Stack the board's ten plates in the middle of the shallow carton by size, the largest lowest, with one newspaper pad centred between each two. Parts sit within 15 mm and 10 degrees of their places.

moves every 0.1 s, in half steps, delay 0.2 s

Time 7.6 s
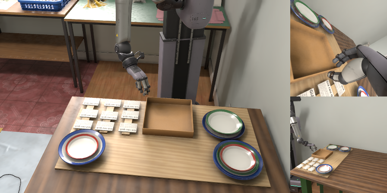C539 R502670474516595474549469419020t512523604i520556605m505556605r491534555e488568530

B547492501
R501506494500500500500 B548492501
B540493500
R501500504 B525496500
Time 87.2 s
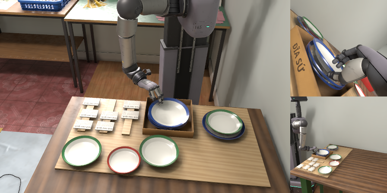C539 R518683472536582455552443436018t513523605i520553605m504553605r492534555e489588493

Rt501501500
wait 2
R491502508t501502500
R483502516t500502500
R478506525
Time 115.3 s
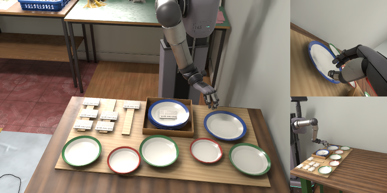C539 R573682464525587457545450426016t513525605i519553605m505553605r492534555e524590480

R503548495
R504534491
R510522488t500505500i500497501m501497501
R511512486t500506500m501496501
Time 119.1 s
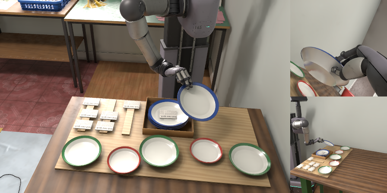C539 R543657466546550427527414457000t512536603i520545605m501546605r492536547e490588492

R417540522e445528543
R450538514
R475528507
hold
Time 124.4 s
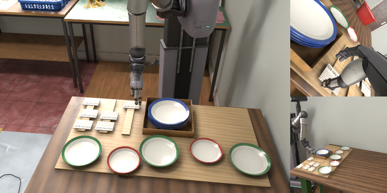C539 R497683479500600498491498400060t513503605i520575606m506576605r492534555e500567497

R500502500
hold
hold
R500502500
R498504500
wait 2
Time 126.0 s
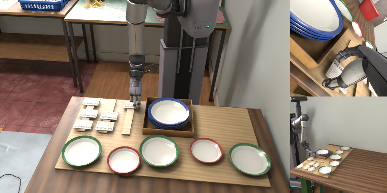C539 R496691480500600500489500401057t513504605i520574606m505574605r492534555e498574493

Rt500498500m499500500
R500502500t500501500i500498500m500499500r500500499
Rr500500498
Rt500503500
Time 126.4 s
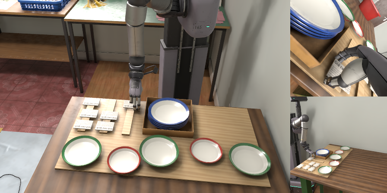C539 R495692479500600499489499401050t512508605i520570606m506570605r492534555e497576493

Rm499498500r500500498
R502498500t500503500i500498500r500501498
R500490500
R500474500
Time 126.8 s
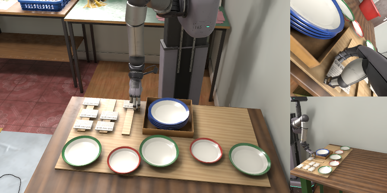C539 R495692479500600500489500401048t512509605i520569606m506570605r492534553e497576493

R500454502
R502438500500494500500
R502428498500480500500
R500412492500470498500
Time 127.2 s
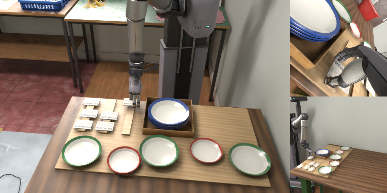C539 R495687479500600499489500401048t512509605i520569606m505570605r492535552e498572494

R502392489502464498500
R505372485502464498500e520392624
R509362484502466498500e548400623
R514360479500472498500e588416597
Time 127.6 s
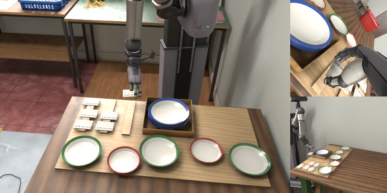C539 R496672478502600500506500400048t512509605i520569606m505570605r492535552e500558506

R523364473500476500500e634438560
R542372465502482500500e670462524
R563386459504488497500e686486505
R586422451e658504498
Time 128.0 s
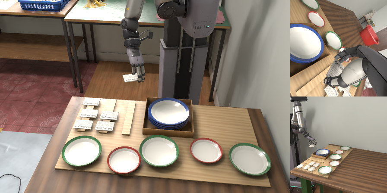C539 R498648474503600499523499403048t512509605i520569606m505570605r492535552e513543523

R604470445503498495500e613514494
R608524447501504496500e562518486
R601570454501510494500e536524463
R589602464499518494500e527538438
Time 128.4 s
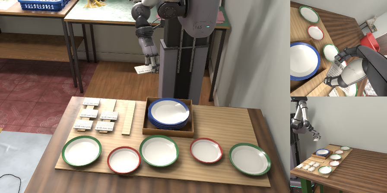C539 R512636466504600501526500403048t512509605i520569606m505570605r492535552e540541523

R575622475499524496500e523548420
R562634484500528498500e523562410
R551640492502532498500e525576406
R540630496502536498500e528582415
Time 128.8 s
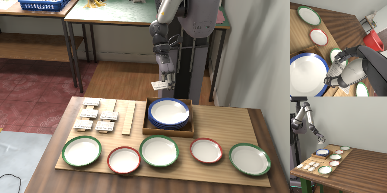C539 R527651459507600501517500401048t512509605i520569606m505570605r492535552e546547515

R529610501500540498500e530576433
R516576501500534498500
R509542502500522498500
hold
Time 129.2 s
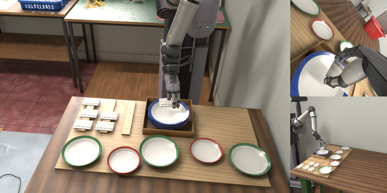C539 R534672458508600500496500400048t512509605i520569606m505570605r492535552e550559501

hold
hold
hold
R500528502e490518480
R500550502e479534463
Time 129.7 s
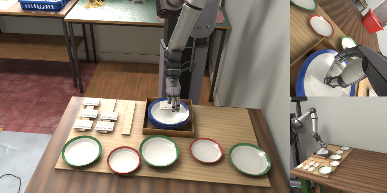C539 R534675458509600499489500401048t512509605i520569606m505570605r492535552e552563498

R500560502e474542458
R500550502i499498500m501499500e479536467
R500532502t500501500i500499500m500499500e488524480
R502518502t500499500i500501500m500501500e494514489
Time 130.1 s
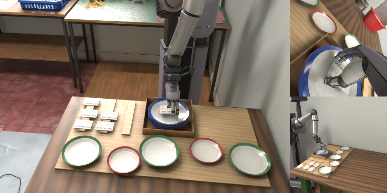C539 R534682458509600499489500401048t512509605i520569606m505570605r492535552e550567494

Rt500498500i500503500m499502500
Rt500498500
Rm500502500
Rt500499500m500502500
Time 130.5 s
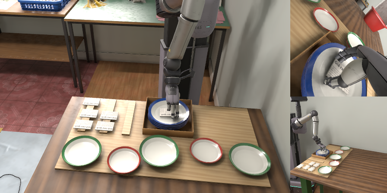C539 R535685459509600499489500401050t512507605i520570606m505570605r492535552e548571491

Rt500501500m500503500
Rt500501500
R500494500
R500478500m500502501
R495464495496494501500t500507500i500493500m501492501r500499504
R488462488491482504500t500511500i500490500m501488500
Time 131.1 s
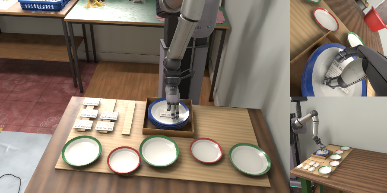C539 R535685459509600499489500401052t512507605i520571606m505572605r492535552e548570491

R474464470485472505500i500490500m500488500
R461470455482464503500t500510499i500488499m500487499
R450474440480462504500t500509500i500493500m500494500
R443480436480462502500t500504500i500494500m500494500
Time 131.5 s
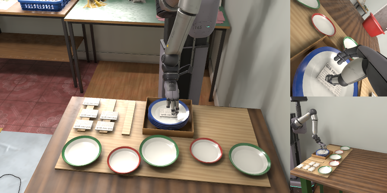C539 R533678457507600496497496400034t512516605i520563606m505563606r492534555e545566493

R438486434480462502500t500503500
R438492433480462500500t501502499i500497499m500498499e419526479
R436500433480462500500t501504499i500497499m500498499r500500498
R436506433479462498500t500501500i500500499m500500499r499500500
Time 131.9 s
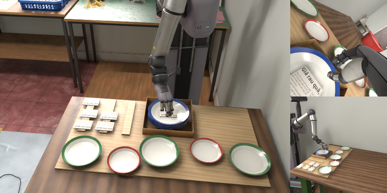C539 R524674446508599486519485403019t512523605i520554606m505554606r492534555e531566491

R438512433479464498500i500501500m500500501
R438520433481464496500m500501501r500500501
R444526442481464496500
R454528454480462494500
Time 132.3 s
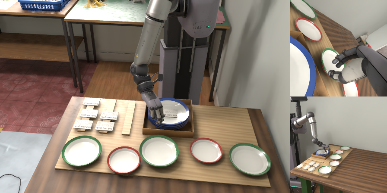C539 R513674434513596477540473412016t513525604i520553605m505553605r491534555e518573487

R468522472485468495500
R485514487
R495506495
hold
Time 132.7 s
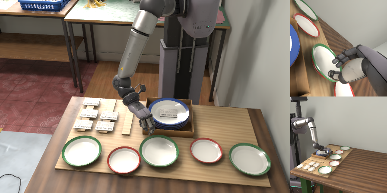C539 R505678425522593470556463426016t513525604i520554605m505554606r492534555e509586484

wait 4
R502500502
hold
hold
hold
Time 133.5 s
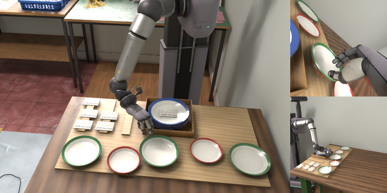C539 R505679424523592470558462428016t513525604i520554605m505554606r492534555e508588484

R502524500
R502542500500500498500
R502552500
R504544497
R507532495
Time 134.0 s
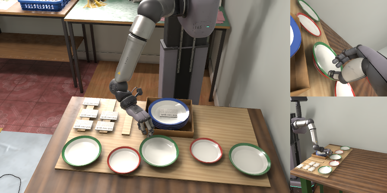C539 R505681424523592470558462428016t513525604i520554605m505554606r492534555e507590483

R512522489t500504500i500497500m500495500
R513516485497500496500t500505500i500496500m500494500
R513510485493500495500t500505500
R508506490t500505500i500496500m500494499
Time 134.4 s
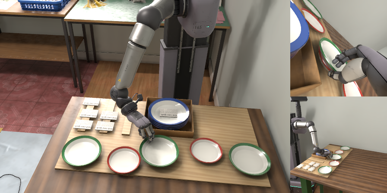C539 R506687423524592470558461428015t513525604i520553605m505553606r492534555e507596482

R505504495495500497500t500499500i500496501m500494500
Rt500499500i500496500m500495500
Ri500494500m500496500
Rt500506499i500497499m500499499
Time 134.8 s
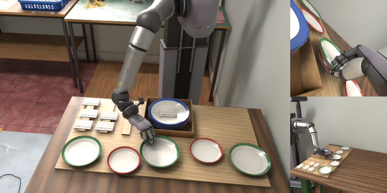C539 R507689421526591467557458429005t513529605i520548606m505545605r492534555e507598482

R500502502t501515495i499495497m499496497r500500498
Rt502521492i498494496m499493495
Rt502520492i498493497m499491495r500500497
Ri498493497
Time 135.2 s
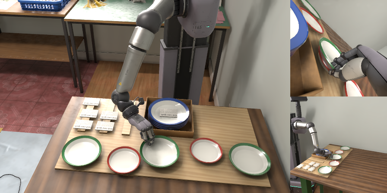C539 R507689421527590467557457430001t513530605i520544605m505544605r492534555e506598482

Rr500500498
Rr500500498
Rr500500498
R502498500495500495500
R500492502483500485500t502518493r500500498
R500484502471500477500
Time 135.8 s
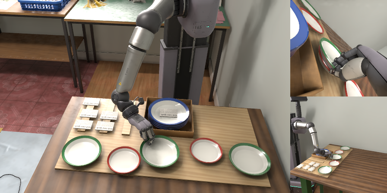C539 R507689421527590466557457430000t512532604i519543604m505543605r492534551e506598482

R500476502464500470500
R502466500461500469500r500501498
R505460495461500469500
R505452493464500470500
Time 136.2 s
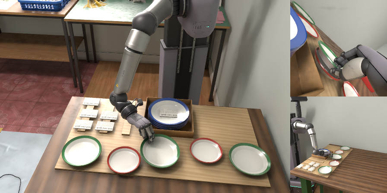C539 R508686421536582455551443436000t512532604i519543604m505543605r492534549e502601483

R505448495469500475500t502515494m499490494r500501499
R505444507476500480500
R509446525
R514448552
